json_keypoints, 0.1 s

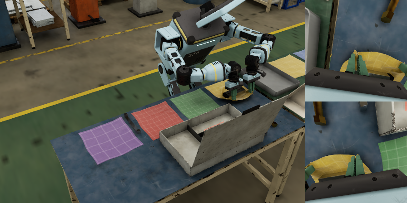R 561 -60 49, 20 0 -98, -1 -100 0, 3. L 560 93 50, 20 0 -98, -1 -100 -1, 8. Base. Camera 1695 -1349 1272, -68 41 -61, 52 85 -1
{"right": {"points": [536.3, -60.2, 167.0, 560.6, -48.6, 49.5, 560.5, -71.2, 49.4]}, "left": {"points": [535.8, 92.6, 167.5, 559.9, 78.7, 49.9, 560.3, 107.1, 50.0]}, "base": [0.0, 0.0, 0.000]}

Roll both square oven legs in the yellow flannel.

{"right": {"points": [519.4, -60.3, 173.9, 552.0, -50.2, 58.4, 551.9, -70.2, 58.3]}, "left": {"points": [518.5, 92.8, 173.3, 551.3, 79.4, 57.9, 551.7, 106.3, 58.0]}, "base": [0.0, -0.1, 0.000]}
